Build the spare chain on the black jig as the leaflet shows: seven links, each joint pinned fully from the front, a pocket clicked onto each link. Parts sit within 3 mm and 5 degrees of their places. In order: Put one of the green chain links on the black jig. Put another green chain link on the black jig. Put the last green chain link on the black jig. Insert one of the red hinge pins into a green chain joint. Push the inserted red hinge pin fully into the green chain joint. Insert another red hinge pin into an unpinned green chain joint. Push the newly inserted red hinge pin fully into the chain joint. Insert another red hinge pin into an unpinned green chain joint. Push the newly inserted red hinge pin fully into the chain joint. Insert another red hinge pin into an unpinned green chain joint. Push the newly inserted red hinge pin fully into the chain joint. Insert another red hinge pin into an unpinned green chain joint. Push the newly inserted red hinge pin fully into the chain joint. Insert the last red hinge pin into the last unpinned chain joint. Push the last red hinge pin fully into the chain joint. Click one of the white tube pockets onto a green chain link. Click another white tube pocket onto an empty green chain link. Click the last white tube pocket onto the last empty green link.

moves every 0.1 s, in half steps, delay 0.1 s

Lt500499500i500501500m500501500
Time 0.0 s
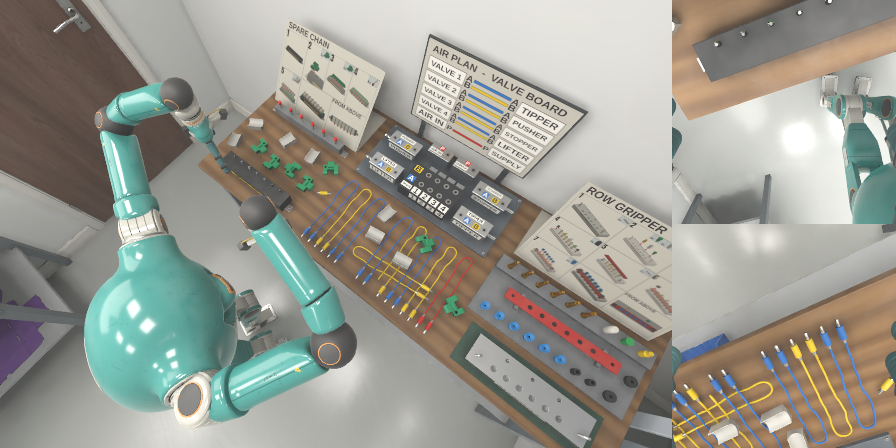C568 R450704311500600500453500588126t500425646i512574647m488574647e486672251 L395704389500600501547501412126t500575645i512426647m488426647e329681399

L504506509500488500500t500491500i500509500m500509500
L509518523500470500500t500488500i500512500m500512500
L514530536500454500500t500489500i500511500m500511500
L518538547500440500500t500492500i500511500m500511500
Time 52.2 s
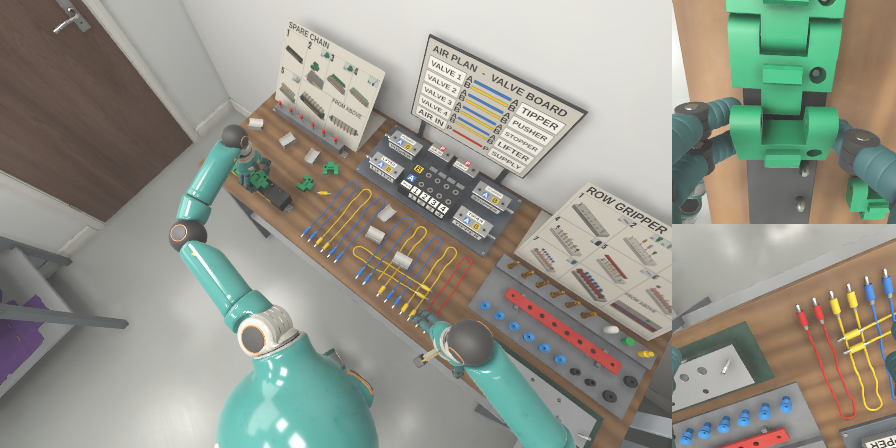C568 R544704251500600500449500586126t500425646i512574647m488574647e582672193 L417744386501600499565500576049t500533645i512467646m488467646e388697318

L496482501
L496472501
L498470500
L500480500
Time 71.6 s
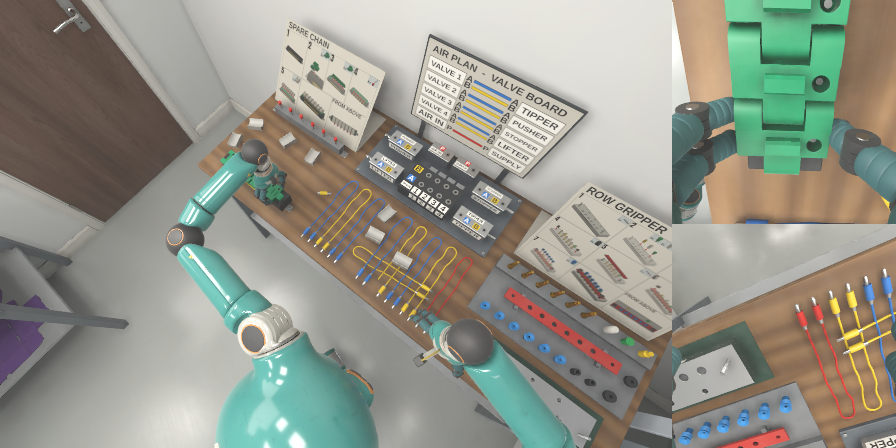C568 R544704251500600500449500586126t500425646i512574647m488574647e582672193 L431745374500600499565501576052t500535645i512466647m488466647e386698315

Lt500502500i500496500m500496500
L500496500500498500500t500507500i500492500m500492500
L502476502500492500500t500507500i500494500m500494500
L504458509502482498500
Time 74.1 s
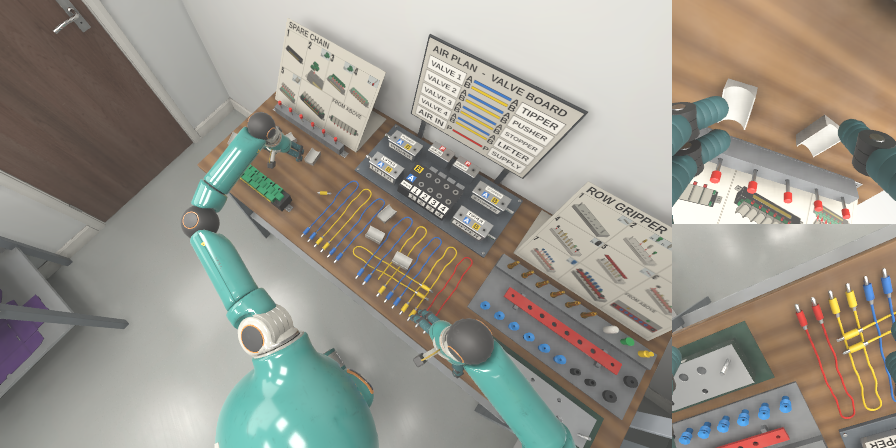C568 R544704251500600500449500586126t500425646i512574647m488574647e582672193 L443730402507596528403500524068t500543645i512458647m488458647e398692325

B502505492
B504513480
B506521467
B508525459
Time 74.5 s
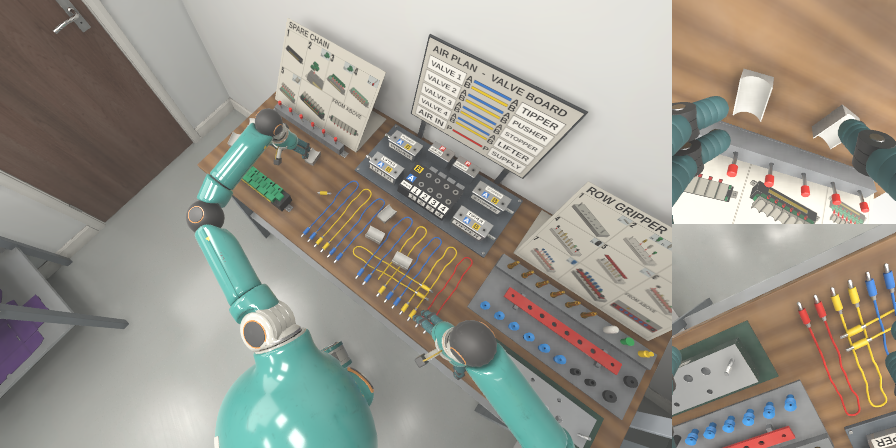C568 R546704251500600500455500589126t500425646i512574647m488574647e580672191 L453729408509596528405500530068t500543645i512458647m488458647e404692334

B508526458
B507523463
B505517473
B503509486
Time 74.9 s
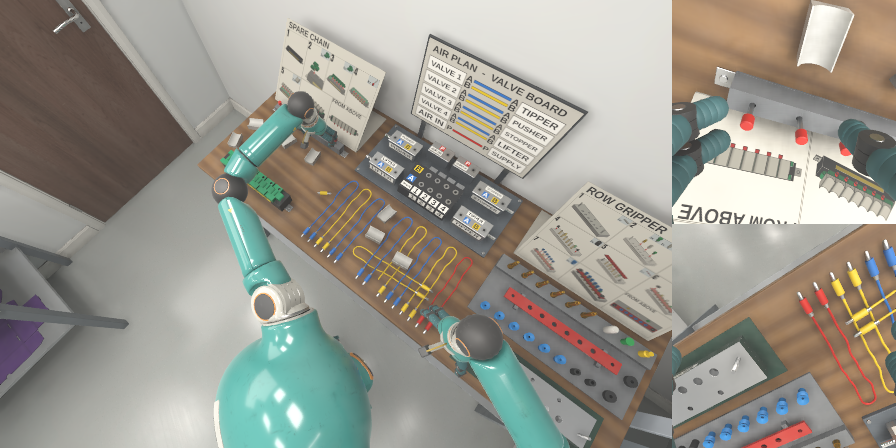C568 R549704253500600500465500594126t500425646i512574647m488574647e576672189 L474730419512596526408500540068t500543645i512458647m488458647e417692350

hold
hold
hold
hold
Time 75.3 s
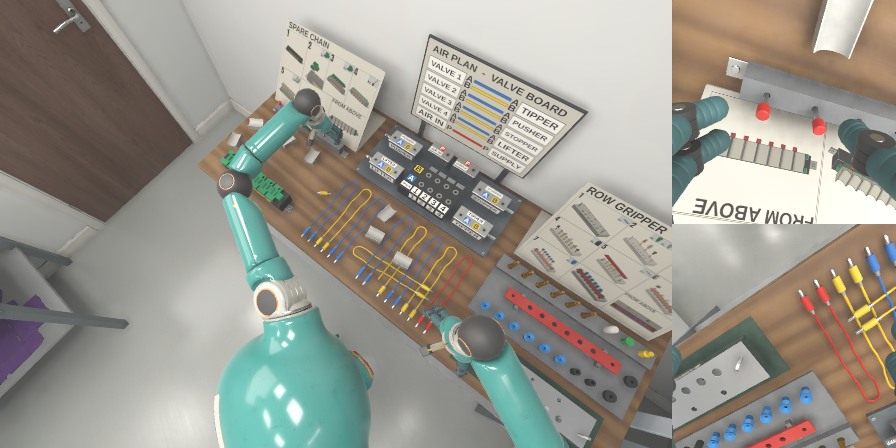C568 R549704252500600500465500594126t500425646i512574647m488574647e576672188 L475729419512596526409500541068t500543645i512458647m488458647e417692351

hold
hold
hold
L519512517490518506500t500494500i500506500m500506500
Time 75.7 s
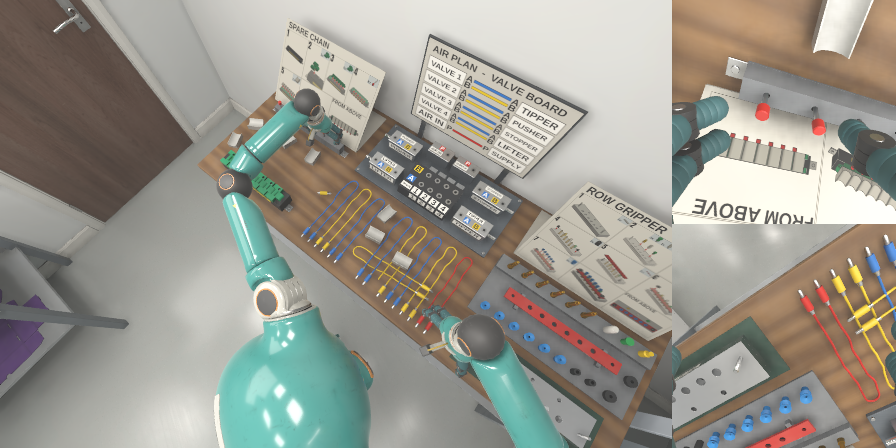C568 R549704253500600500465500594126t500425646i512574647m488574647e576672188 L475729419512596526409500541068t500543645i512458647m488458647e417692351

L537526535480536514500t500488500i500512500m500512500
L539532535481536512500t500488500i500512500m500512500
L529530527486528507500t500488500i500512500m500512500
L513516517493516505500t500488500i500512500m500512500
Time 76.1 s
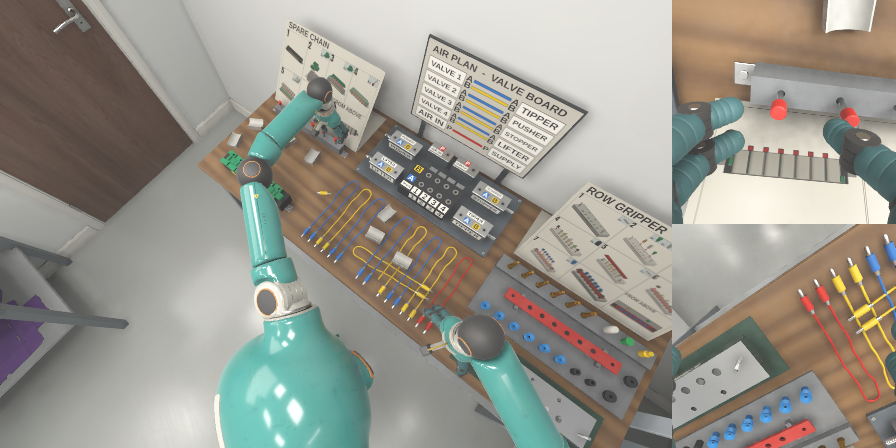C568 R549704253500600500465500594126t500425646i512574647m488574647e576672189 L482736425508599510422500562043t500530645i512470647m488470647e438682355

Lt500494499i500506499m500506499
Lt500498500i500503500m500503500
Lt500496499i500504499m500504499
Lt500486496i500511497m500511497
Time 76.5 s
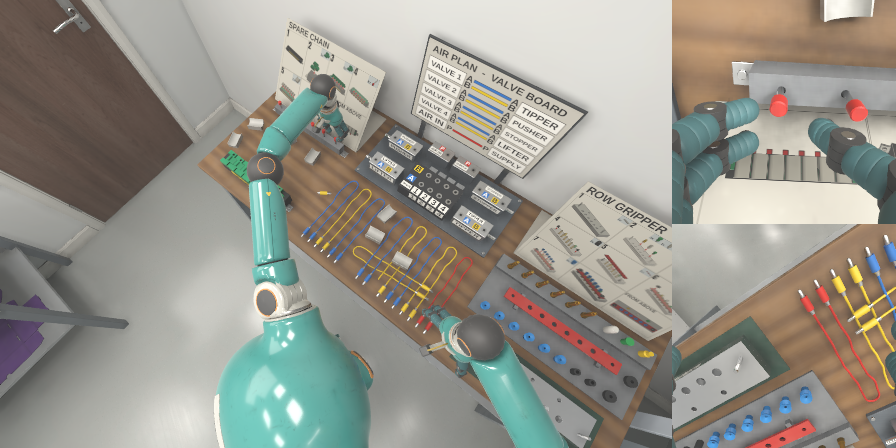C568 R549704253500600500465500594126t500425646i512574647m488574647e576672189 L483736426508599509423500564029t500523645i512477647m488477646e441681355

Lt500498500i500503500m500502500
L500506498t500503502i500499501
L500520498
L498528498500498500500
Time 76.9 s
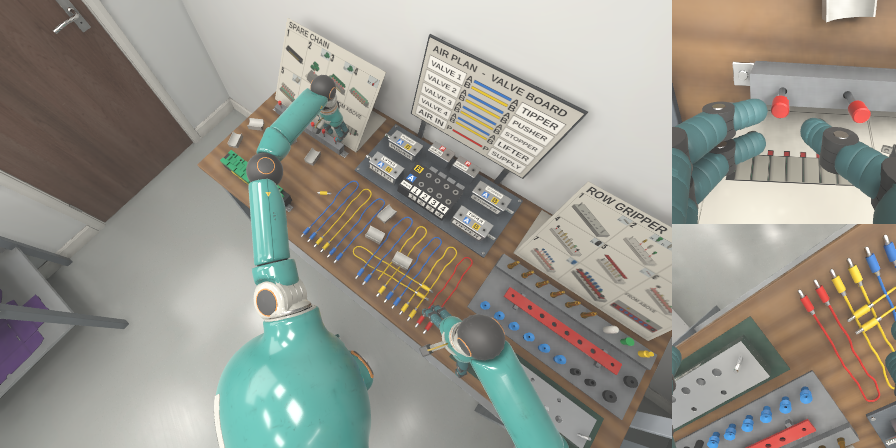C568 R549704253500600500465500594126t500425646i512574647m488574647e576672188 L483738426508599509423500564023t500521645i512480646m488480646e440681356

L498528498
L500522498
L500512498
hold
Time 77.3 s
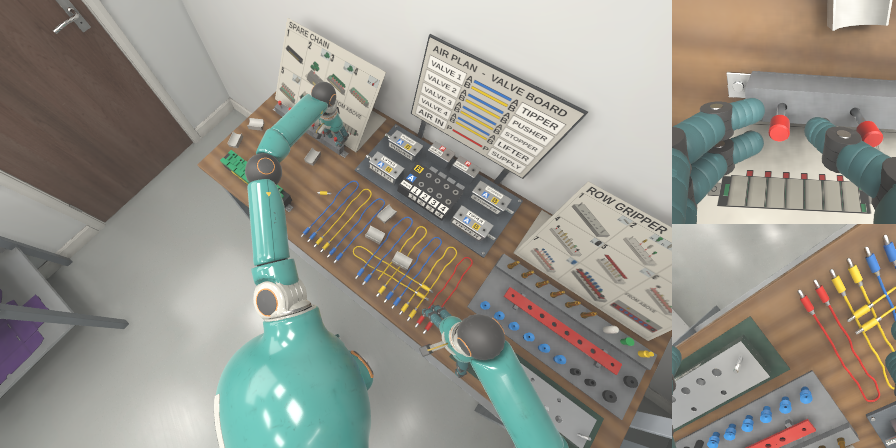C568 R549704253500600500465500594126t500425646i512574647m488574647e576672188 L483743425508599509422500563025t500522646i512480647m488480646e440682356

hold
Lt500496500i500503500m500503500
Lt500494500i500505500m500504500
Li500505500m500504500
Lt500494500i500505500m500504500
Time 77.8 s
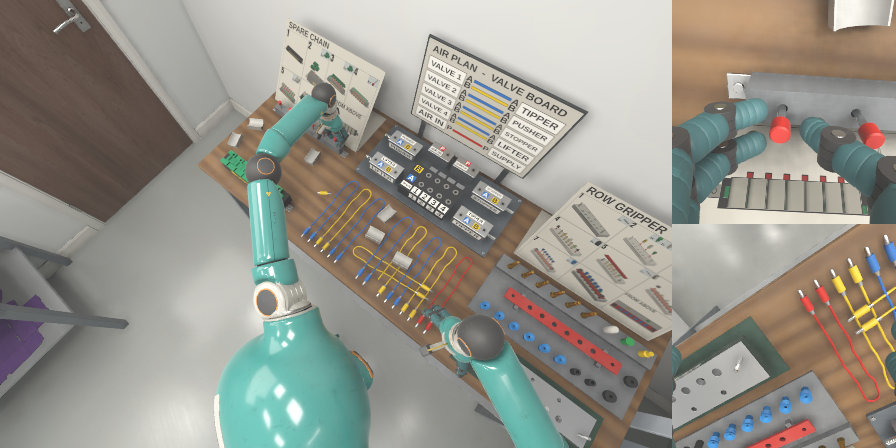C568 R549704253500600500465500594126t500425646i512574647m488574647e576672188 L483743425508599509422500563016t500517646i512484647m488483646e439682356

Lt500494500i500505500m500504500
Lt500494500i500505500m500504500
Lt500494500i500505500m500504500
Lt500497500i500505500m500504500
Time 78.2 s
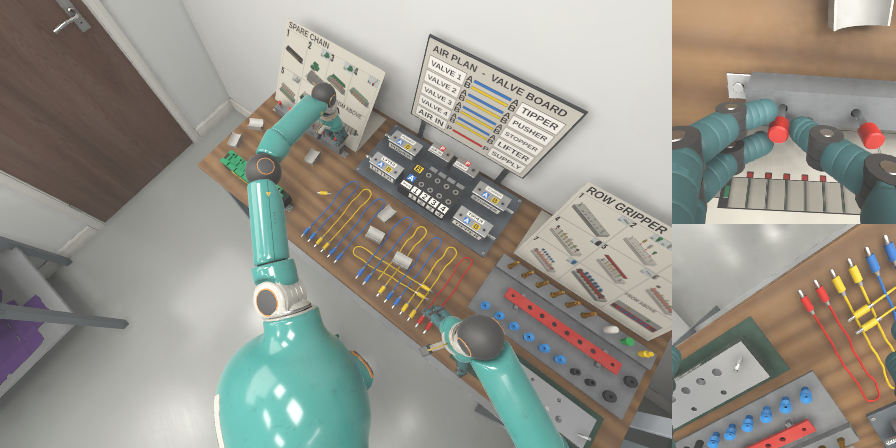C568 R549704253500600500465500594126t500425646i512574647m488574647e576672188 L483743425508599510422500563005t500511646i512489647m488487646e439682356

Lt500500499i500505500m500504500
Lt500497499i500501500m500501500
Lt500493497i500503498m500502499
Lt500490496i500504497m500504498
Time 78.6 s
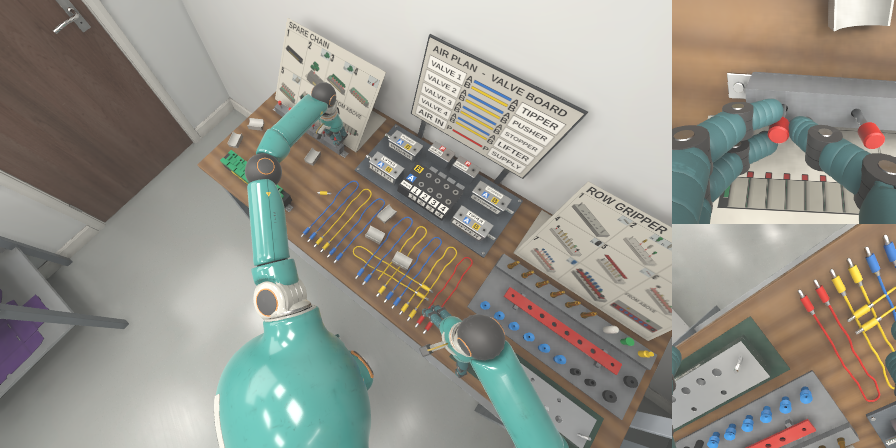C568 R549704253500600500465500594126t500425646i512574647m488574647e576672188 L483743425508599509422500563003t500510646i512491647m488489647e439682356

Lt500490496i500506497m500505498
Li500505498
Li500504499m500505498
Li500503499
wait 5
Le495510503
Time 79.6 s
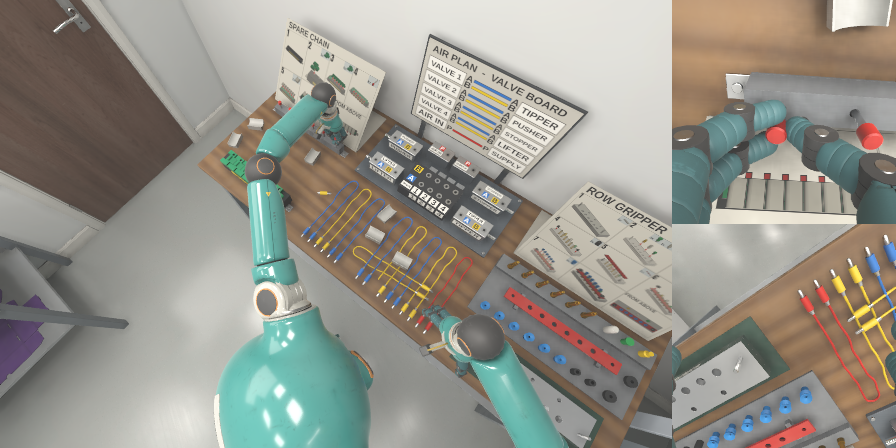C568 R549704253500600500465500594126t500425646i512574647m488574647e576672188 L482743425508599509422500563001t500509646i512493646m488489646e439682356

L504500499
Le497512503
hold
L502498498e495514503
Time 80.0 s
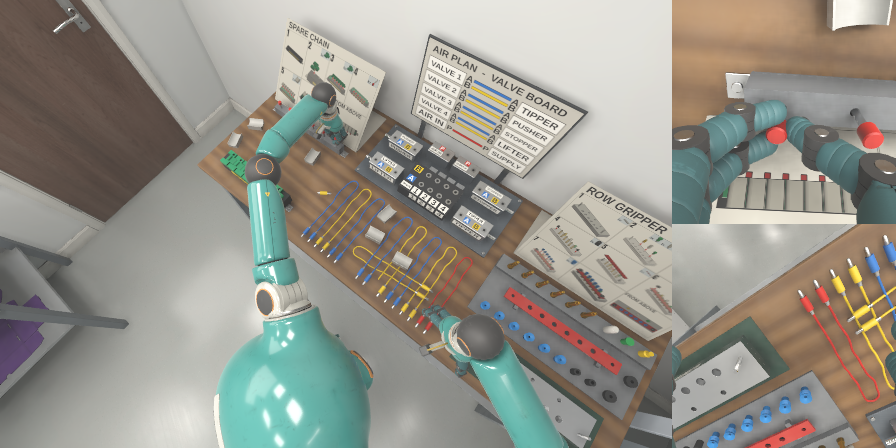C568 R549704253500600500465500594126t500425646i512574647m488574647e576672188 L482743426508599510422500563001t500509646i512493646m488489646e439684356

L502478498i500501500m500506498e498510502
L502454498
L501436496500502500500
L495436493502506498500t500494497m500506497
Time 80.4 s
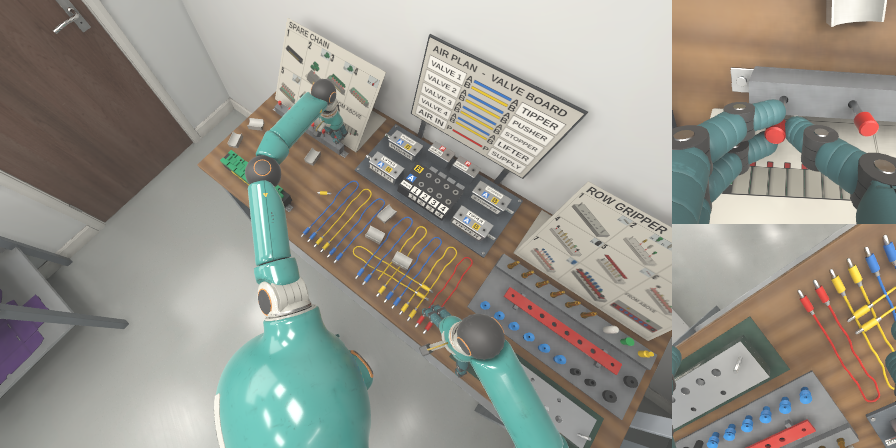C568 R549704253500600500465500594126t500425646i512574647m488574647e576672189 L483736425508599510423500563001t500508645i512492646m488489647e439685356

L486460482509518496500t500495498m500505497
L473480473513528495500m500506497e433584497
L465488472518532494500t500494498i500503499e434590491
L466492468520534494500t500493497m500507498e438576484
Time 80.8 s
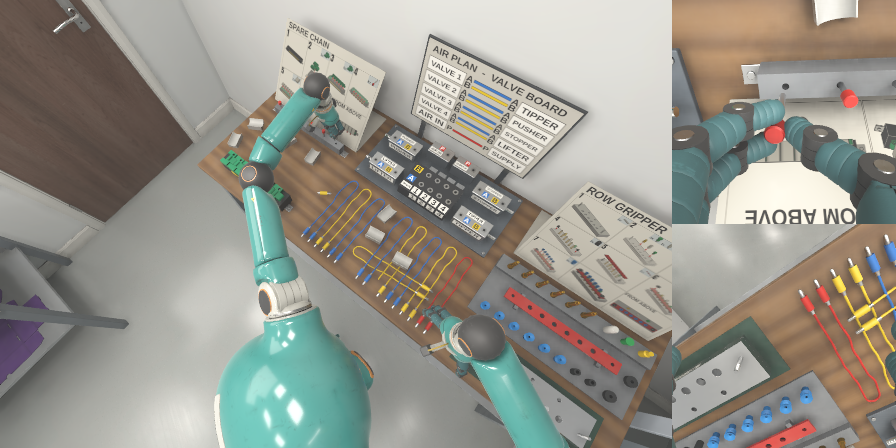C568 R549704253500600500465500594126t500425646i512574647m488574647e576672188 L479728421514598516433497574001t500508645i512492646m488489646e427699355

L453500455526544496500e424586466
L441504442534556493500e411596449
L434510436540562495500m500507497e409596432
L433510434545562500500
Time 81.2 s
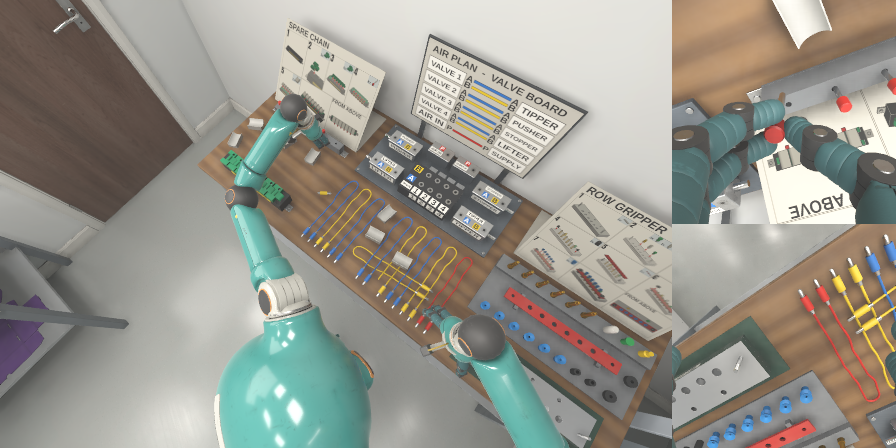C568 R549704253500600500465500594126t500425646i512574647m488574647e576672188 L468728411526591531464480591000t500508645i512492646m488489646e408719344

L435512432549560503500
L435512432550558505500
L435512434552556508500
L437512435555554510500
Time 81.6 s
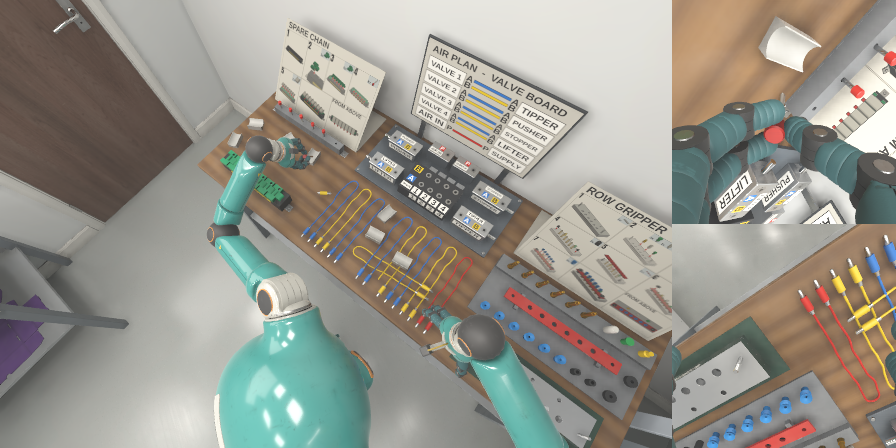C568 R549704253500600500465500594126t500425646i512574647m488574647e576672188 L453730396541577549505445583000t500508645i512492646m488489646e393737321

L437512435559550513500e480580372
L437512435560546516500e498578370
L436512436564542518500e513572370
L434512436565538519500e529564373
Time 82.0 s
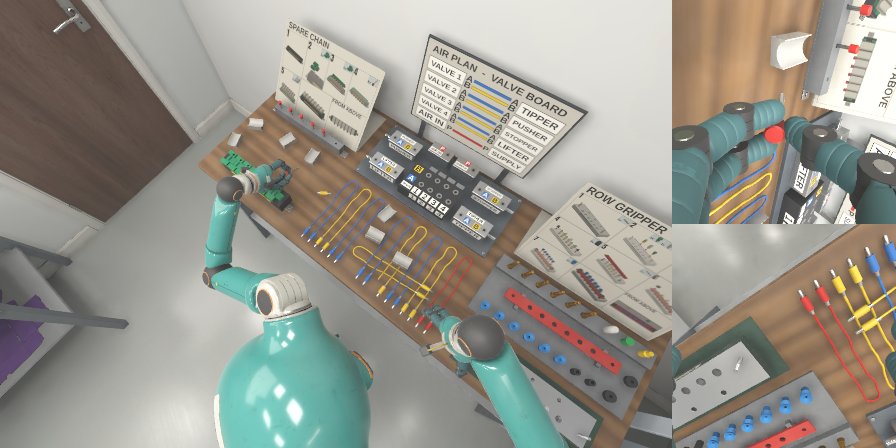C568 R549704253500600500465500594126t500425646i512574647m488574647e576672188 L439732382554557562538418543000t500508645i512492646m488489646e391754292

L434514436567534521500e543558383
L436514436568530524500e556552398
L436518436570526526500e564546414
L436522438570520526500e567542431
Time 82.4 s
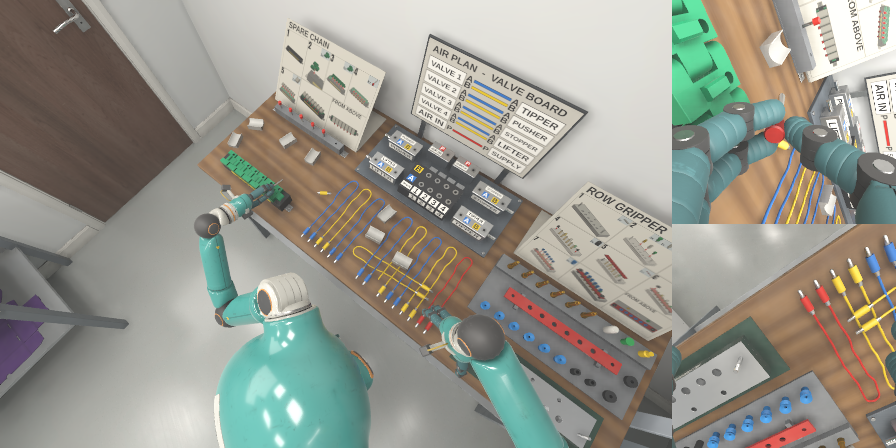C568 R549704253500600500465500594126t500425646i512574647m488574647e576672188 L425734368562532571556418488000t500508645i512492646m488489646e403766268

L439540441568514526500e580546456
L446556447562512524500e592552494
L465560465543508518500e576542517
L485556486521504509500e548524515
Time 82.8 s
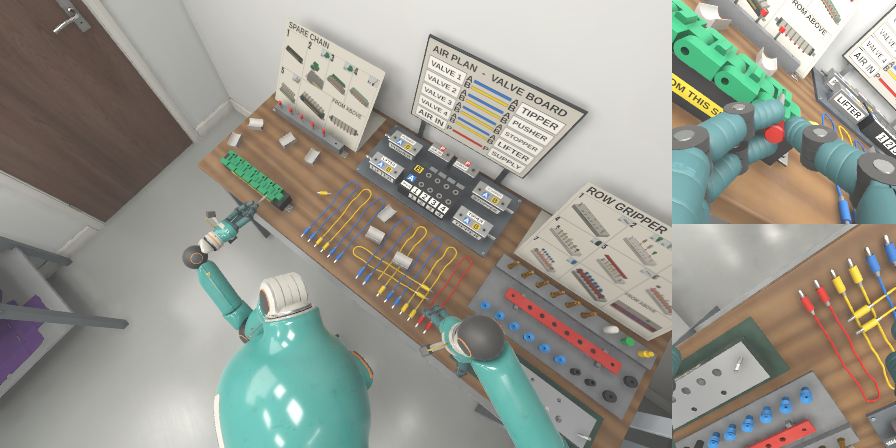C568 R549704253500600500465500594126t500425646i512574647m488574647e576672188 L412744355566508575566445448000t500508645i512492646m488489646e421776264

L497534497
Lt500495498m500506498
Li500502499
Lt500496498m500505498
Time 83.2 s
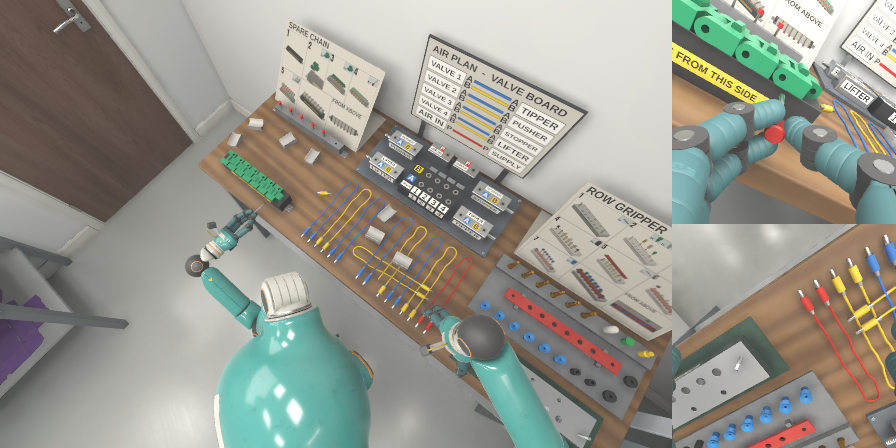C568 R549704253500600500465500594126t500425646i512574647m488574647e576672188 L411749354566506575566450445000t500508645i512492646m488489646e423777265

hold
L503494505500496502500e509504506
L505488507500490502500e517508508
L506488510500490500500e517508506
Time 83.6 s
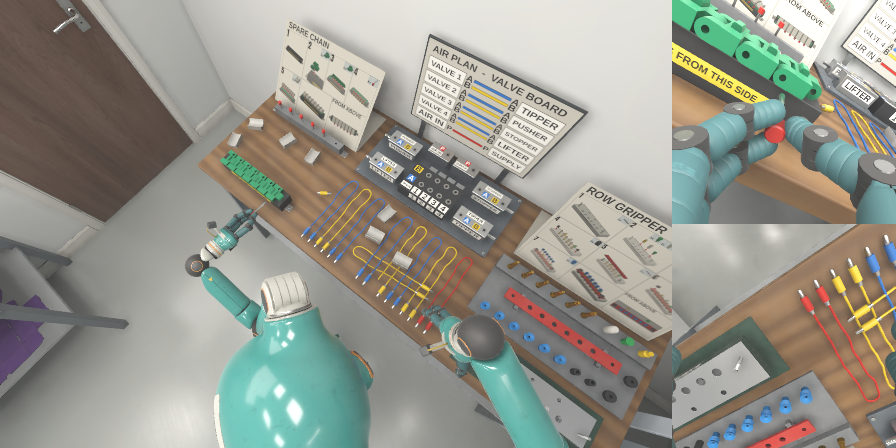C568 R549704253500600500465500594126t500425646i512574647m488574647e576672188 L411749355565507576568450446001t500508645i512492646m488489646e425778266

L506492510500492500500
L505494507
L502498502500498500500
hold
